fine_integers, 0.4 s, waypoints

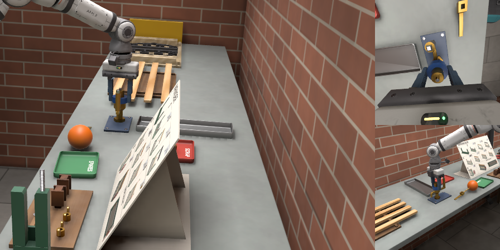R 489 481 89, 0 0 -100, -99 -11 -1, 49. Camera 1023 -1226 636, -16 93 -33, 98 20 7
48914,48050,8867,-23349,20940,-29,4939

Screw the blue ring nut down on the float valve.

48916,48046,8874,-23172,21136,-19,6143
